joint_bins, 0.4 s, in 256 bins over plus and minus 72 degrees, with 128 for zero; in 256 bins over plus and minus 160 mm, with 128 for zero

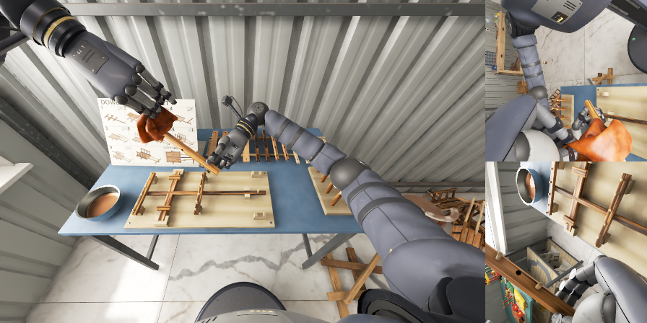R joints 65 20 -59 77 127 -90 76, 436 49 258, -84 52 15, 12 46 -88, 12, tips 15 33 124, 23 60 125, 6 59 125, -10 43 56, -22 41 51. L joints 96 47 -56 97 126 -94 -85, 465 148 403, 44 -29 -85, 72 68 15, 0, tips 14 -39 125, 20 -51 126, 4 -49 126, -12 -46 122, -28 -88 110. Torso joints 668. Base. Camera 129 -9 580, 68 -8 -73, -11 -99 0

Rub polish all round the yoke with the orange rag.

128 128 128 128 128 128 128 0 128 128 128 128 128 128 128 128 128 128 128 128 128 128 128 115 132 127 127 120 132 114 0 128 128 128 128 128 128 128 128 128 128 128 128 128 128 128 128 128 128 128
